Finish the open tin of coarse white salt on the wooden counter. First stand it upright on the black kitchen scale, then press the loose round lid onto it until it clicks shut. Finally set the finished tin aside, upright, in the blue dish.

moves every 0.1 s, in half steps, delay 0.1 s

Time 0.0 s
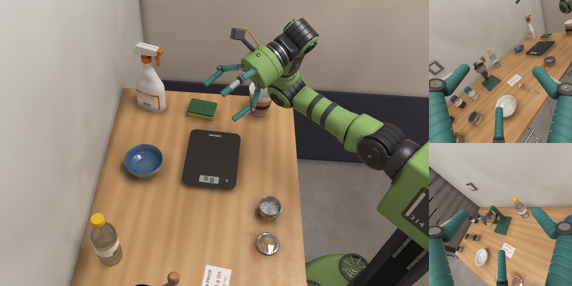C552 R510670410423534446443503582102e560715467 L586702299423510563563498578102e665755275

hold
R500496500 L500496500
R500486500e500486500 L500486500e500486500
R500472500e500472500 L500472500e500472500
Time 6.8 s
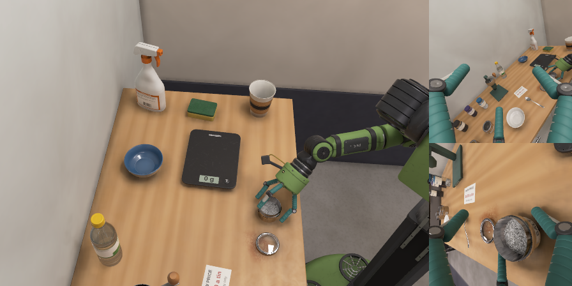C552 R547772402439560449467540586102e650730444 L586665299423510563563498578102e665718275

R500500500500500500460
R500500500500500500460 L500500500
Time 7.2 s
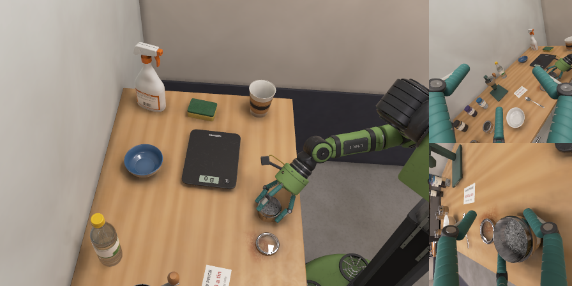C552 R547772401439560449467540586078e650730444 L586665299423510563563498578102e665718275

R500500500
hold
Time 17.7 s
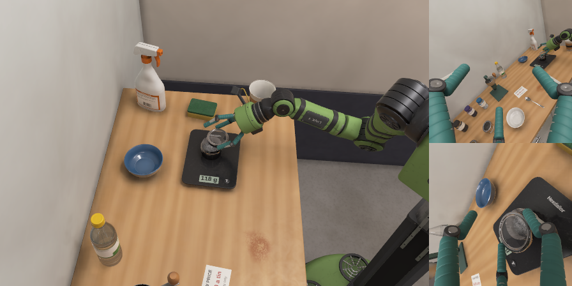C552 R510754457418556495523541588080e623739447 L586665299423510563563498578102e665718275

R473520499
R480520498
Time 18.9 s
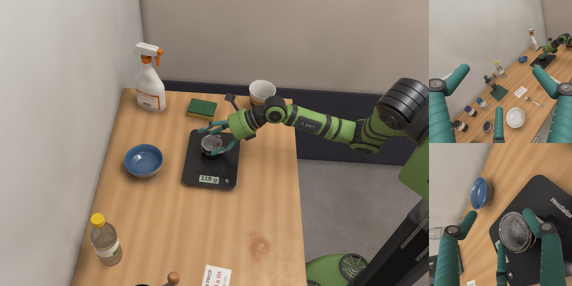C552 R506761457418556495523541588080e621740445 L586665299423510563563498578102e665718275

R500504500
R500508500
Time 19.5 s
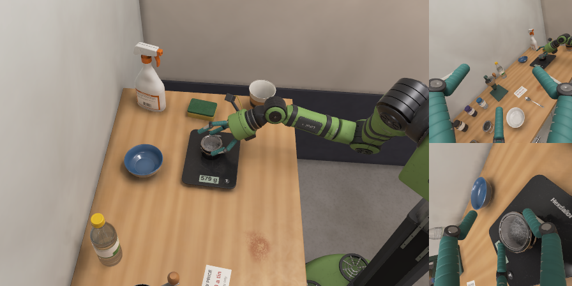C552 R506761457417556495523541588080e621740445 L586665299423510563563498578102e665718275

hold
R499524502
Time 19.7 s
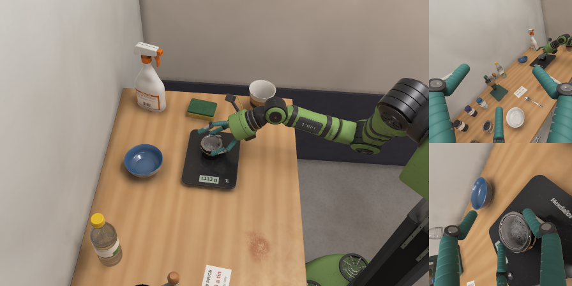C552 R506762457417555495523542588080e621740445 L586665299423510563563498578102e665718275

hold
hold
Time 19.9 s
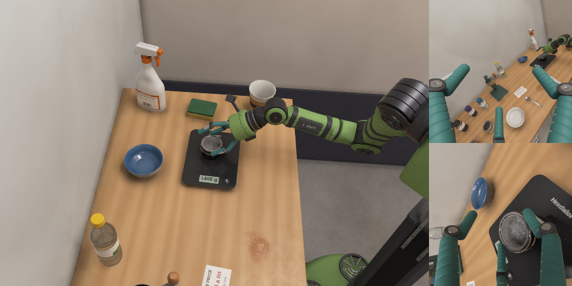C552 R506762457417555495522542588080e621740445 L586665299423510563563498578102e665718275

hold
R499510502
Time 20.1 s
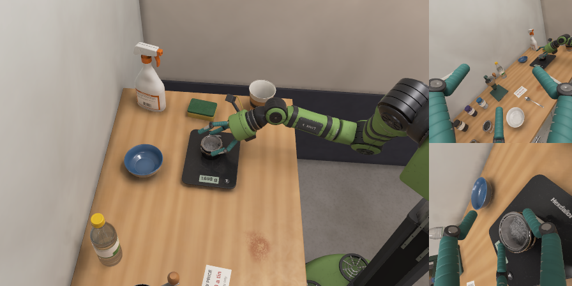C552 R506762457417555495522542588080e621740445 L587665299423510563563498578102e665718275

R499496502
R499478502
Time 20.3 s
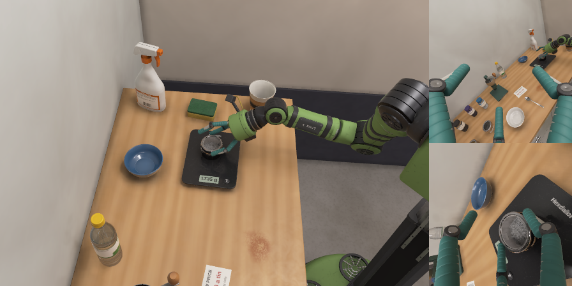C552 R506762457417555495523542588080e621740445 L586665299423510563563498578102e665718275

R496458501
R472436496
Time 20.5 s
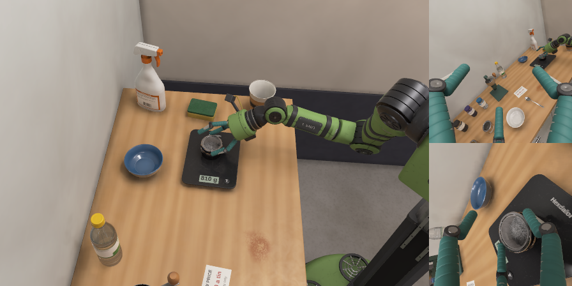C552 R506761457418557495523541588080e620740446 L585665299423510563563498578102e665718275

R444428493
R406440486499498502500
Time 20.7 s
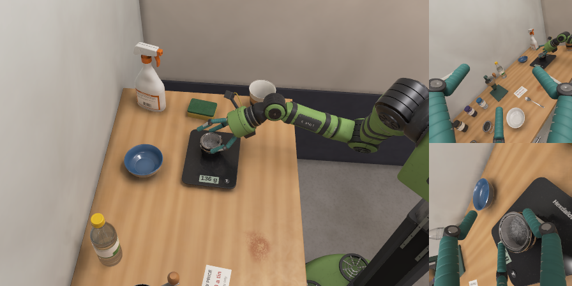C552 R504756457418557495523541588080e617740447 L586665299423510563563498578102e665718275

R374460481500496500500
R357480478500494500500
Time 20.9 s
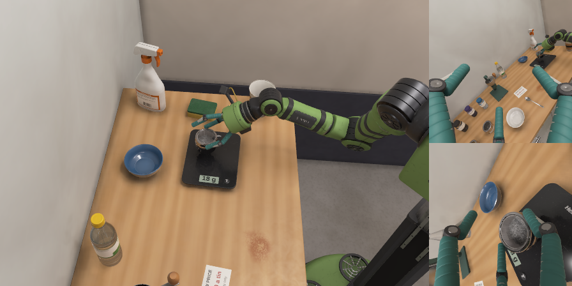C552 R497751455418556495523542588080e607739448 L586665299423510563563498578102e665718275

R350488472500494500500
R352494466
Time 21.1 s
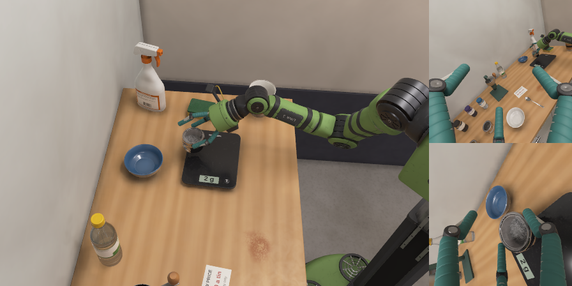C552 R486750454418557493521542588080e596737448 L585665299423510563563498578102e665718275

R355496461501496502500
R362502457502496501500
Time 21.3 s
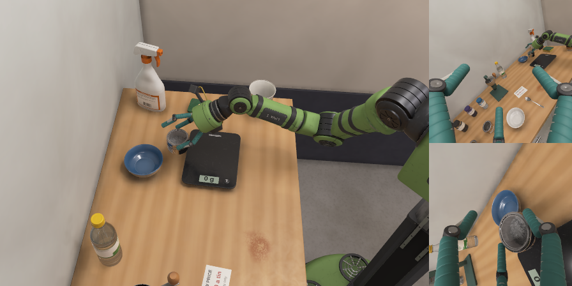C552 R474750451418557492520542589080e586734447 L586665299423510563563498578102e665718275

R374506460502496501500
R403514468502496501500
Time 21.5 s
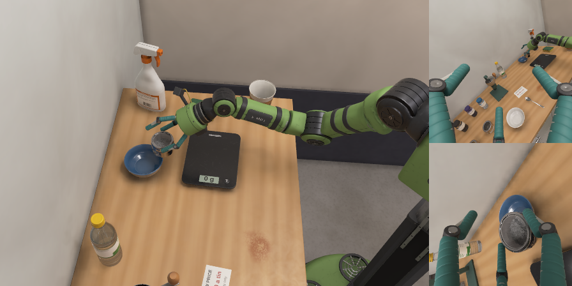C552 R463750448418556491519542589080e576730445 L586665299423510563563498578102e665718275

R435520480
R468518489
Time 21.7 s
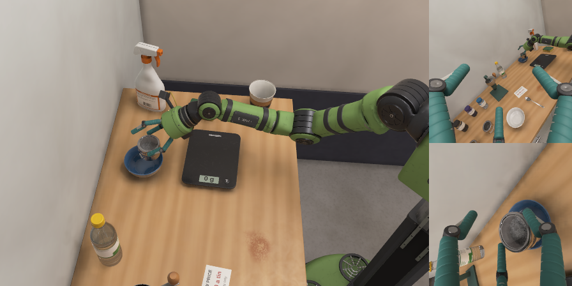C552 R455751445418557490518541589080e570727443 L585665299423510563563498578102e665718275

hold
hold
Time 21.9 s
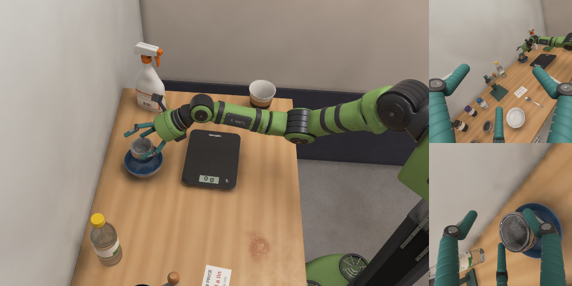C552 R453752444418556490518541589080e569726442 L585665299423510563563498578102e665718275

hold
hold
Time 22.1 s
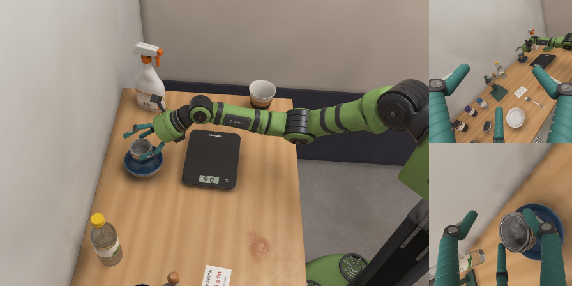C552 R453753444418556490517541590080e569726442 L586665299423510563563498578102e665718275

hold
R501500498
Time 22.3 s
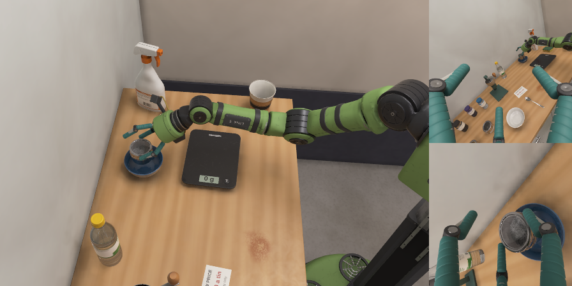C552 R452753444418556490517541590080e569726442 L586665299423510563563498578102e665718275

hold
R500502500
R502516501
R504534501
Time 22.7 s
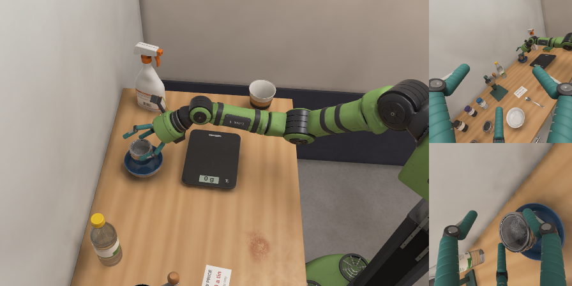C552 R452753444418556490517541589080e569726442 L586665299423510563563498578102e665718275

R506550502
R506558502
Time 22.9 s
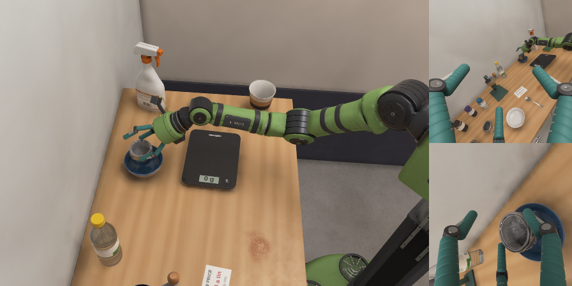C552 R453756444418556490517541589080e569727441 L586665299423510563563498578102e665718275

R504552501
R502542501
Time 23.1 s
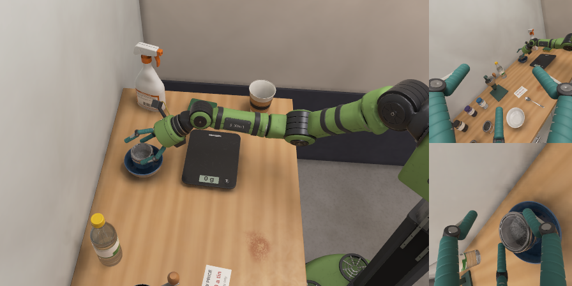C552 R453760444418556490517541589080e569727441 L586665299423510563563498578102e665718275

hold
hold
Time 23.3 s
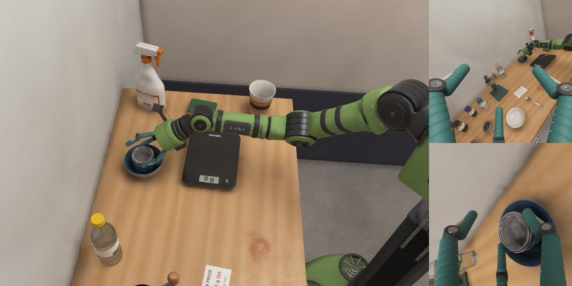C552 R453764444418556490517541589080e569728440 L586665299423510563563498578102e665718275

hold
hold
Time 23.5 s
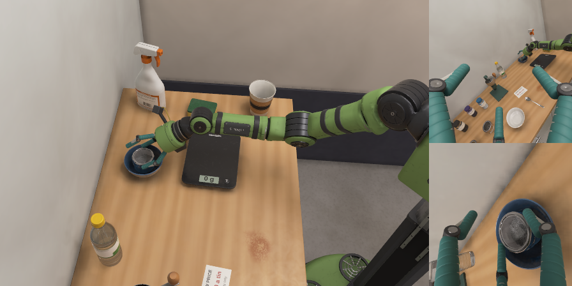C552 R453764444418556490517541590080e569728440 L586665299423510563563498578102e665718275

R502502499
R501504498
R501506498
R500508500
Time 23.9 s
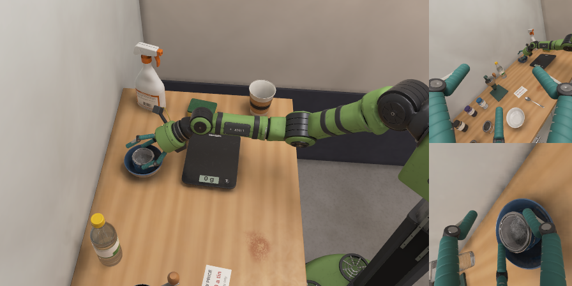C552 R453764444418556490517541590080e569728440 L586665299423510563563498578102e665718275

R500500500
hold
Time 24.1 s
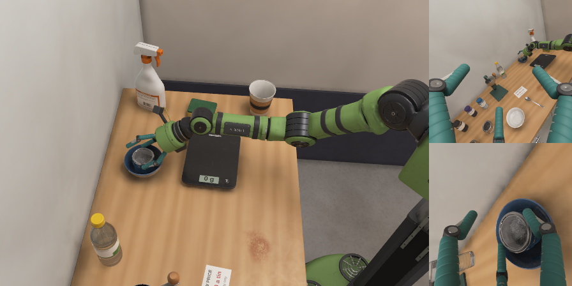C552 R453764444418556490517541589080e569727440 L586665299423510563563498578102e665718275

hold
hold
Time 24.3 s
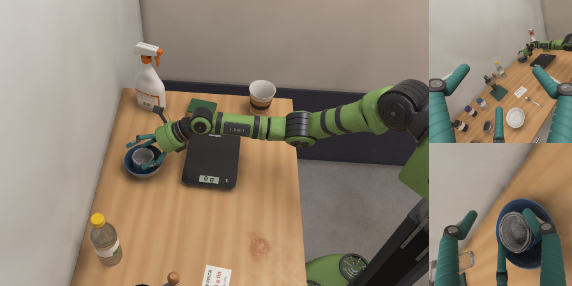C552 R453764444418556490517541589080e569728440 L586665299423510563563498578102e665718275

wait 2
R500500500500500500510
hold
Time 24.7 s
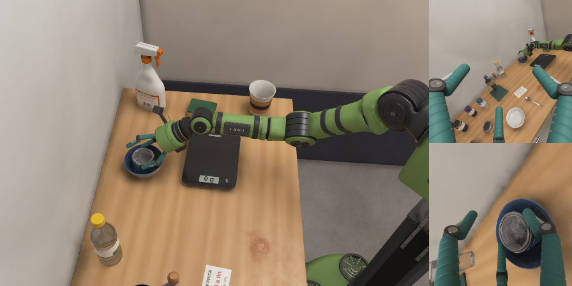C552 R453764444418556490517541589080e569728440 L586665299423510563563498578102e665718275

hold
R500498500
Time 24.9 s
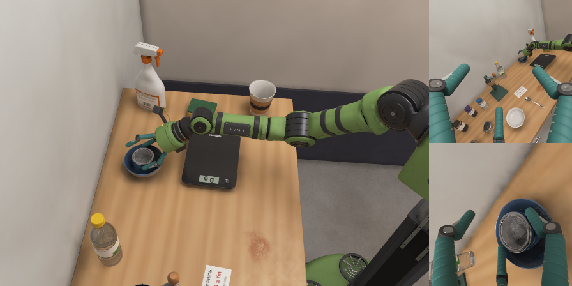C552 R453764444418556490517541589090e569728440 L586665299423510563563498578102e665718275

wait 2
R502494501
R508480500
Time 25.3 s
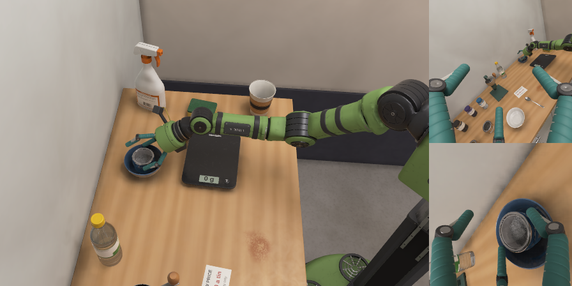C552 R453764444418556490517541589090e569728440 L586665299423510563563498578102e665718275

R518460501500500500505
R534438503
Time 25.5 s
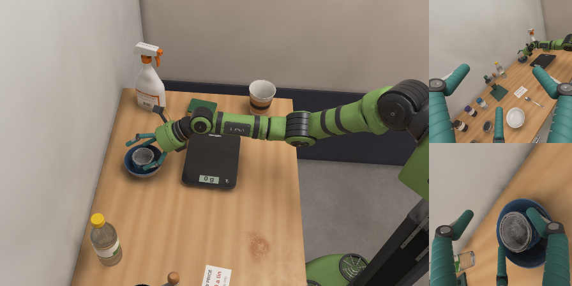C552 R454763444418556490517541589090e570728441 L586665299423510563563498578102e665718275

R548422505500500500506
R558412508
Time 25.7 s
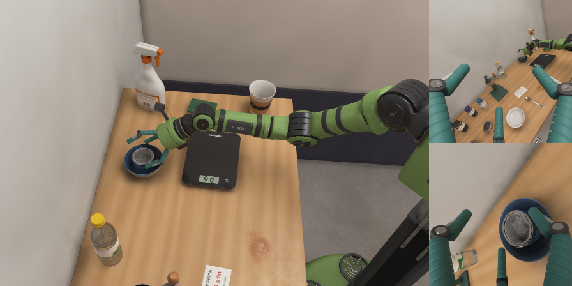C552 R456758445418556490517541589097e574729443 L586665299423510563563498578102e665718275

R560412507500500500503
R554424507
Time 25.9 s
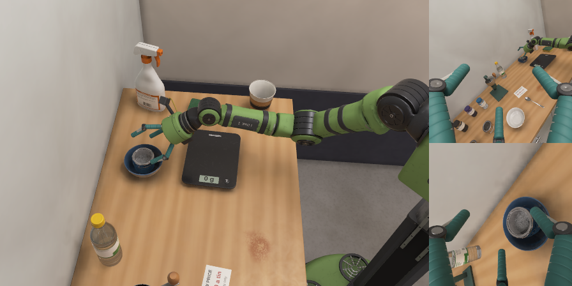C552 R461751445418556490517541589101e578730446 L586665299423510563563498578102e665718275

R542442506
R526466503
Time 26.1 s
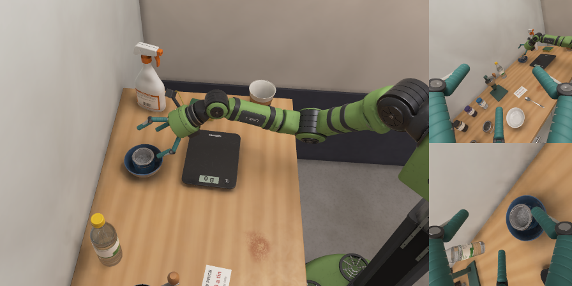C552 R465745446418556490518541589102e580731447 L586665299423510563563498578102e665718275

R512482501
hold
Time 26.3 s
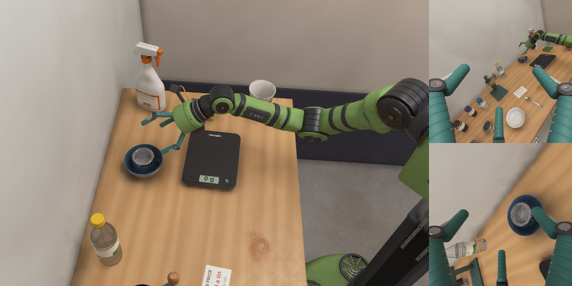C552 R467743446418556490518541589102e581731448 L586665299423510563563498578102e665718275

hold
hold
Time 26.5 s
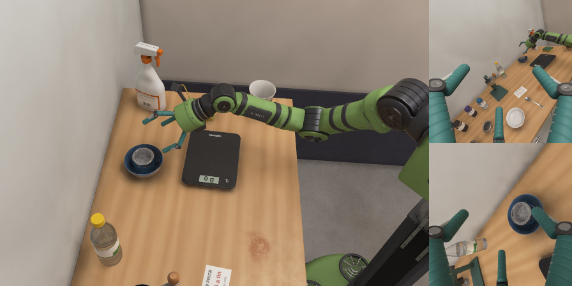C552 R468742446418556490518541589102e581731448 L586665299423510563563498578102e665718275

hold
hold
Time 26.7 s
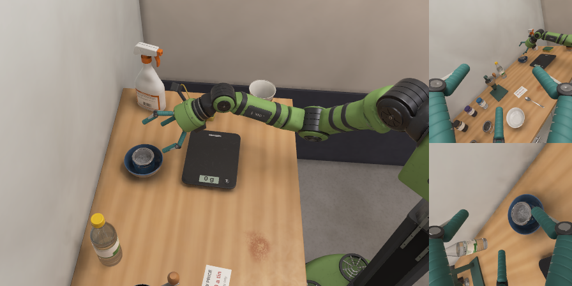C552 R467742446418556490518541589102e581731448 L586665299423510563563498578102e665718275

hold
hold
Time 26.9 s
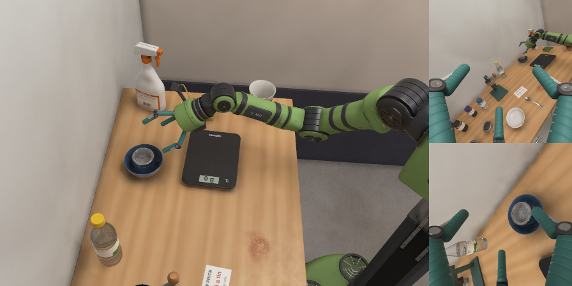C552 R468742446418556490518541589102e581731448 L586665299423510563563498578102e665718275

hold
hold
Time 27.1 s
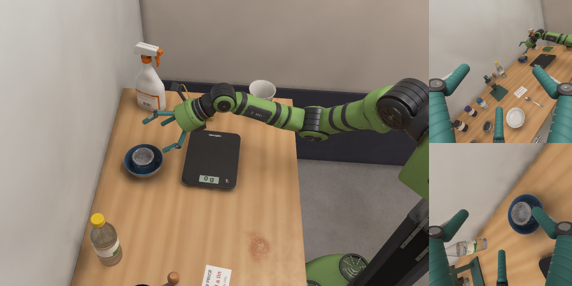C552 R468742446418556490518541589102e581731448 L586665299423510563563498578102e665718275

hold
hold
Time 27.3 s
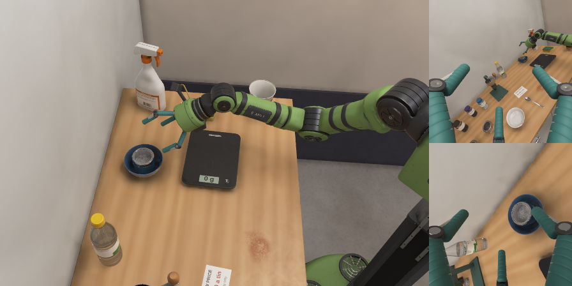C552 R467742446418556490518541589102e581731448 L586665299423510563563498578102e665718275

done
